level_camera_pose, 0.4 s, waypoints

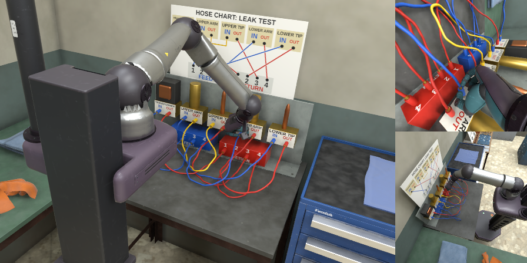R 212 681 1259, 48 73 49, -87 31 38, 4, tips 18 32 108, 18 57 109, 7 45 62, -10 44 55, -22 42 50. Base. Camera 802, 2 47 88, 100 -5 0
R553670565548573549413531538004t500500500i500500500m500500500r500500500l500500500 B500500500

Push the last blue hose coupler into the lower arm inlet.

R553670565548573549413531538000t500511492i504483488r501498500l501500501
